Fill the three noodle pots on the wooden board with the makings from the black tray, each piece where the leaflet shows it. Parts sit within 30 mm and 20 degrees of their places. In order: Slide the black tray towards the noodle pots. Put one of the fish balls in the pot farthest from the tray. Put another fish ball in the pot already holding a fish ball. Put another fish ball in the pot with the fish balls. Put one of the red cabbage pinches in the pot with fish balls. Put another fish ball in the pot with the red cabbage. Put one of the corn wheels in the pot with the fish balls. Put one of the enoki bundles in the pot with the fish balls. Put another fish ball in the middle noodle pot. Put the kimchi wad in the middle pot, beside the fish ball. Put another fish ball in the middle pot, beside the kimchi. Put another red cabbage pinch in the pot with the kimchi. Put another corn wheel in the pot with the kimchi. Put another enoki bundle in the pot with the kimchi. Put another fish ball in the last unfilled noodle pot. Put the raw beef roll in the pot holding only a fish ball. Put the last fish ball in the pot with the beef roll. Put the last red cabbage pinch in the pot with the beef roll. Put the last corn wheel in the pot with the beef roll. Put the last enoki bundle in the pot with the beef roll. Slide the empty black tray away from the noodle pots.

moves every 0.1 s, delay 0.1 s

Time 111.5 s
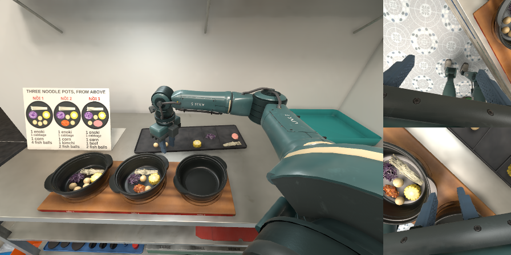C535 R476607363498600503562499579035e550552345 L374577285500600499580501560110e374531210 E462535

R480501529501518503500
R480502529501519502500
R478503530501519502500
R477506531502519503500
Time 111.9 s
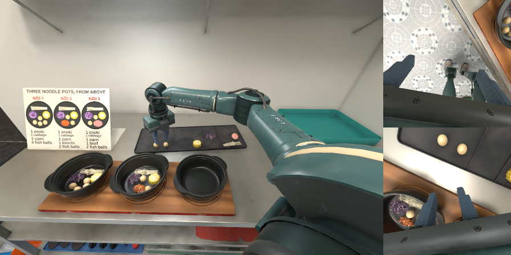C535 R467608376496600505581500559035e539552345 L374577285500600499580501560110e374531210 E462535

R478509531502518503500
R481516528501515503500
R485521521501511502500
R492516512501506501500
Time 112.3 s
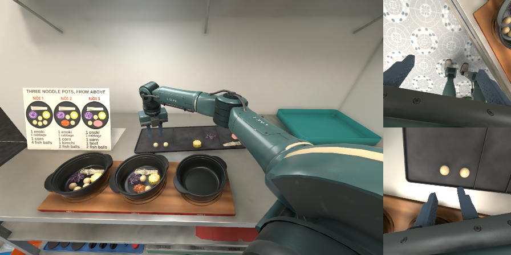C535 R458613388495600507593502536035e524554343 L374577285500600499580501560110e374531210 E462535

hold
hold
hold
R499513504501500501500
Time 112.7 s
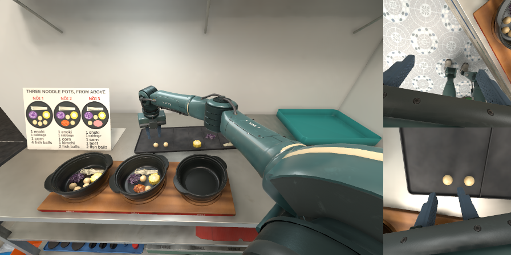C535 R456617391494599508595503531035e519555342 L374577285500600499580501560110e374531210 E462535

R498526508502500501500
R497531508
R497528505
R498523503
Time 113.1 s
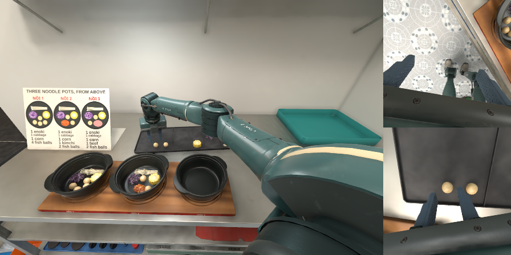C535 R456625394493599510595503531035e516559340 L374577285500600499580501560110e374531210 E462535

R499517502
R499508502
R500503501
hold
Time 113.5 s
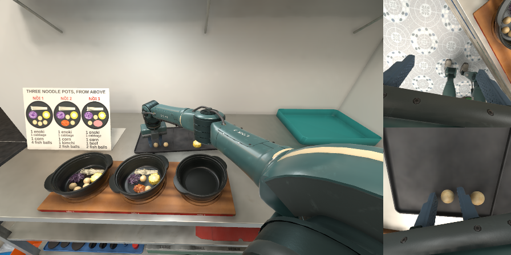C535 R455633394493599510595503531035e511562338 L374577285500600499580501560110e374531210 E462535

hold
R500500500501500500481
hold
hold
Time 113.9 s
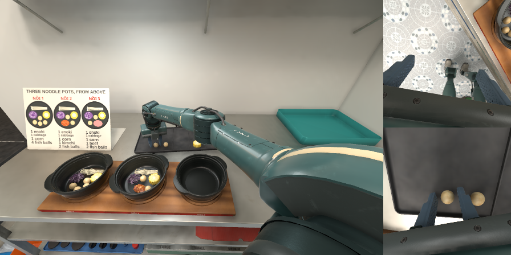C535 R455633395493599510595503531033e512562338 L374577285500600499580501560110e374531210 E462535

hold
R500497500
R502483497
R505468492499502500500
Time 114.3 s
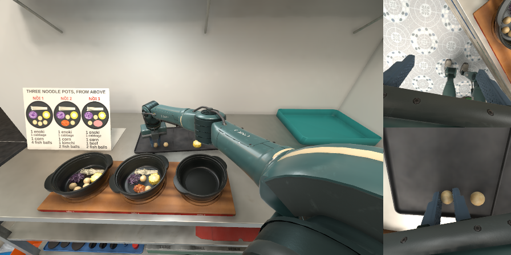C535 R455633394493599511595503531021e512562338 L374577285500600499580501560110e374531210 E462535

R512461483498507501500
R518463473497512501500
R524470465496516501500
R527478460496518500500e546489506
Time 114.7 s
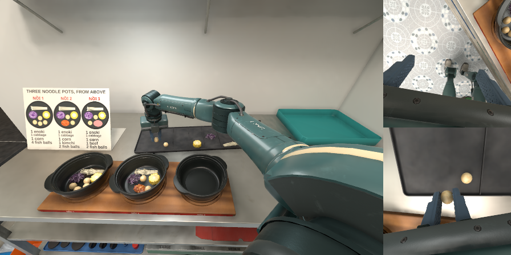C535 R460618388493599510597504522021e527556343 L374577285500600499580501560110e374531210 E462535

R528485459496518500500
R528490459496518500500
R528494459495519500500
R527496460496519500500
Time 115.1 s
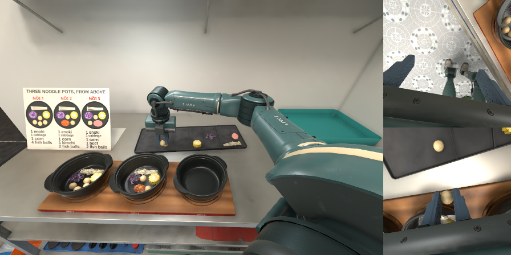C535 R471610371495600508600505496021e546553345 L374577285500600499580500560110e374531210 E462535

R527498460496519499500
R527499460496519499500
R528499459496519499500
R528499458497519499500
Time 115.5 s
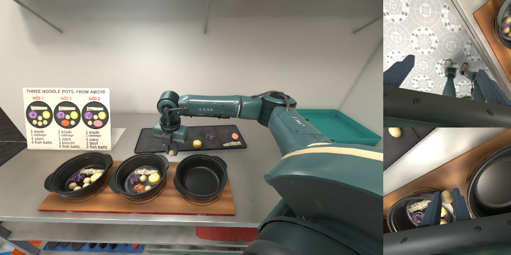C535 R483608354497600505595504468021e559553343 L374577285500600499580500560110e374531210 E462535

R529499457497519499500
R530498457497518499500
R528499460497515499500e523494491
R523499466497512499500
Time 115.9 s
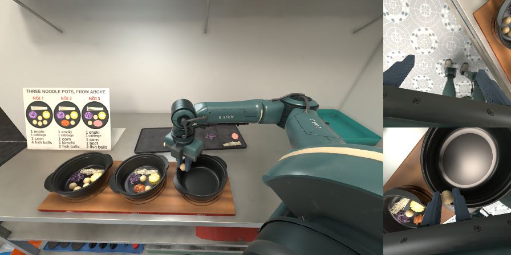C535 R495607336499600503583502444021e570553339 L374577285500600499580501560110e374531210 E462535

R513499479498508500500
R504500493499503500500
hold
hold
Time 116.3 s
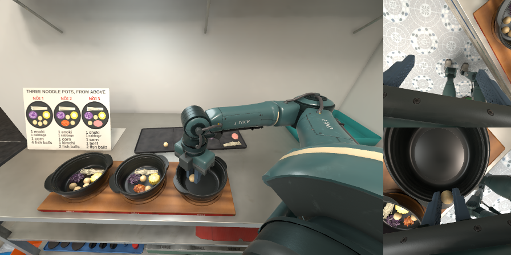C535 R501607327500600501575501434021e576551337 L374577285500600499580501560110e374531210 E462535

hold
hold
R497511503
R494523506
R495531505
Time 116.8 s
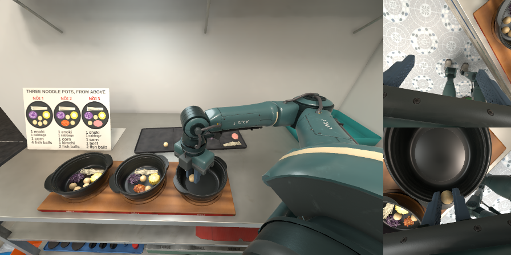C535 R501609328500600501576500435021e575552337 L374577285500600499580501560110e374531210 E462535

R497532502
R499529501
R500525500
R500519500
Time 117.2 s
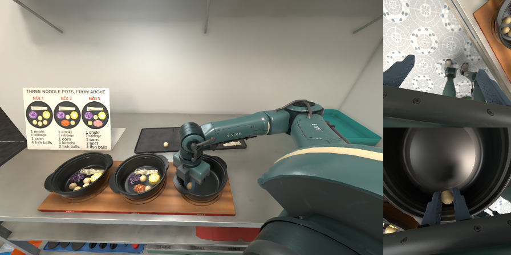C535 R499622329500600500576500435021e573557337 L374577285500600499580501560110e374531210 E462535

R500514500
R500508500
hold
hold
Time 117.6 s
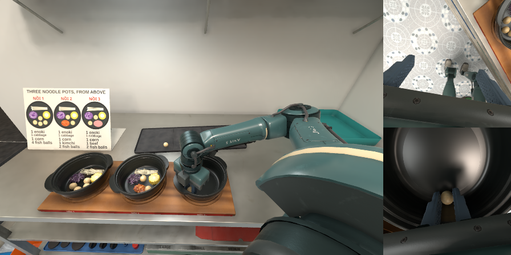C535 R499627329500600500576500435021e573559337 L374577285500600500580501560110e374531210 E462535

hold
R501504501500500500510
R501504501500500500506
hold
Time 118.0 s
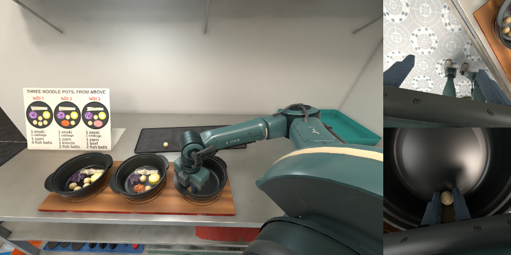C535 R499627329500600500576500435024e573559337 L374577285500600500580501560110e374531210 E462535

R499499501500500500500
R499497501
R501483502
R504468504
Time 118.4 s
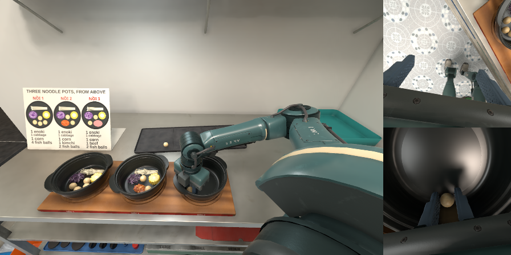C535 R499628329500600500576500435027e573559337 L374577285500600499580501560110e374531210 E462535

R510463514500497500500
R518466525500494500500
R524474534500493500500
R528482539500492500500
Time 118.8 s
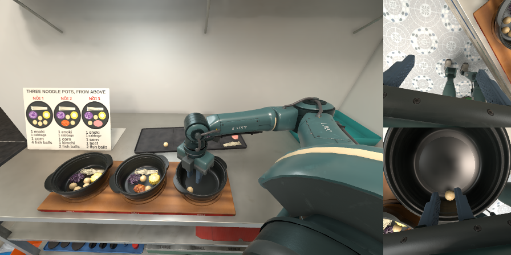C535 R503614335500600500578500438027e579553335 L374577285500600499580501560110e374531210 E462535

R530489542500491500500
R531494543500490500500
R531498544500490500500
R530500544501490499500
